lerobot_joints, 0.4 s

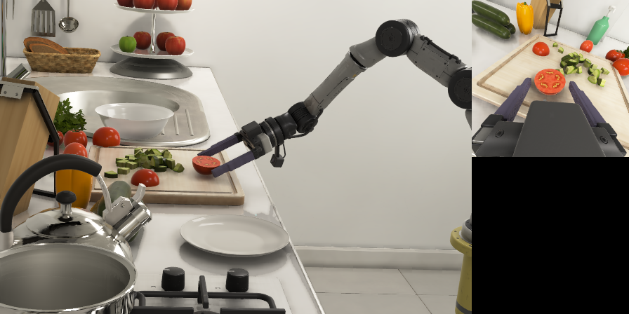R joints 39 30 26 85 102 47 -145, 572 -243 46, 87 21 -44, 29 -95 13, 80. Camera 728 1441 530, -12 -96 -26, -99 11 7
{"j1.pos": 38.8, "j2.pos": 29.9, "j3.pos": 26.4, "j4.pos": 84.8, "j5.pos": 102.2, "j6.pos": 46.7, "j7.pos": -145.3, "grip.pos": 100}

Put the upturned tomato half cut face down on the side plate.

{"j1.pos": 38.8, "j2.pos": 29.8, "j3.pos": 26.4, "j4.pos": 84.8, "j5.pos": 102.3, "j6.pos": 46.7, "j7.pos": -145.3, "grip.pos": 96}
